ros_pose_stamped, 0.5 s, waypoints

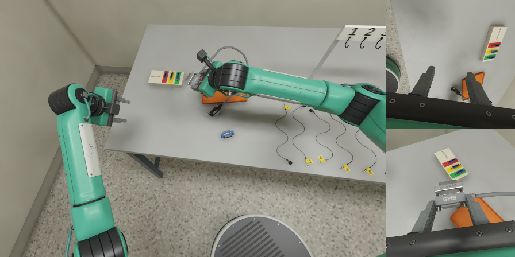R 766 -149 198, 72 14 -68, 40 -89 23, 54. L 804 139 214, 18 -39 -90, 62 -67 41, 56. Camera 350 78 792, 40 -16 -90, -54 -84 -9
right_pose: {position: {x: 0.7665, y: -0.1487, z: 0.1983}, orientation: {x: 0.887, y: 0.235, z: 0.397, w: 0.026}}
right_gripper: {position: 0.0540}
left_pose: {position: {x: 0.8041, y: 0.1390, z: 0.2138}, orientation: {x: 0.913, y: 0.343, z: 0.016, w: 0.221}}
left_gripper: {position: 0.0559}

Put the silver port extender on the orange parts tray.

right_pose: {position: {x: 0.7592, y: -0.2534, z: 0.1548}, orientation: {x: 0.905, y: 0.145, z: 0.400, w: 0.015}}
right_gripper: {position: 0.0441}
left_pose: {position: {x: 0.8027, y: 0.1384, z: 0.2137}, orientation: {x: 0.913, y: 0.343, z: 0.015, w: 0.222}}
